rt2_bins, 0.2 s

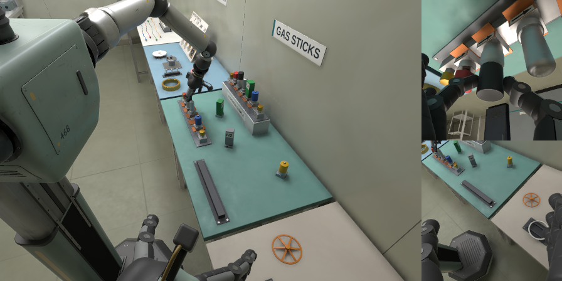R 421 -276 462, 25 78 -58, 91 -39 -13, 126, tips 0 -75 145, 23 74 147, 0 74 147, -23 74 147. L 295 685 121, -35 17 -92, -38 -92 -2, 25, tips 0 21 144, 23 -79 145, 0 -21 146, -23 -78 145. Base. Camera 450 -426 798, -3 75 -67, 100 4 0

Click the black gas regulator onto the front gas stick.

0 128 128 128 128 128 128 0 128 128 128 128 128 128 128 128 128 128 128 128 127 128 125 128 128 128 236 128 124 125 128 128 128 128 132 124 128 128 128 128 128 128
